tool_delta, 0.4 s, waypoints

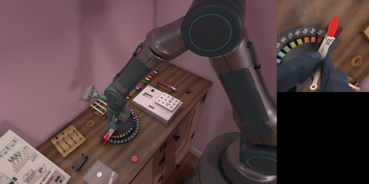R -156 693 457, -25 97 8, -91 -26 32, 7. Camera 768, -4 73 69, 100 6 0

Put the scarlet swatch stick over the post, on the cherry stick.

R500498508500500500498
